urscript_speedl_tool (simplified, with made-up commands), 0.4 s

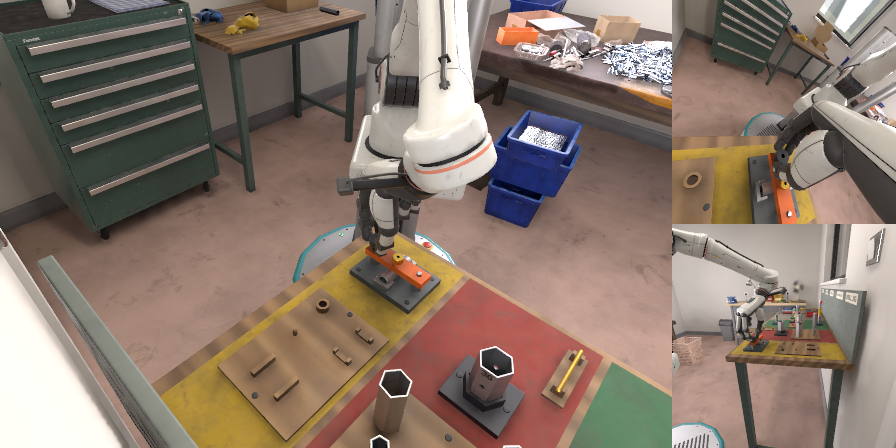R 84 486 544, -1 100 1, -18 -1 98, 19, tips 19 47 176, 34 86 178, 9 89 177, -14 57 90, -30 56 82. Base. Camera 556, 2 64 77, 100 -2 0

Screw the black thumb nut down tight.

speedl(in_tool([0.000, 0.001, 0.001, 0.00, -0.01, 0.73]), a=5)
rq_move(250)
set_thumb([0.003, 0.001, 0.000])
set_index([0.001, 0.000, 0.002])
set_middle([0.000, 0.001, 0.002])
set_ring([0.000, 0.001, -0.015])
set_little([0.001, 0.004, -0.012])
set_base([0.000, 0.000, 0.000])
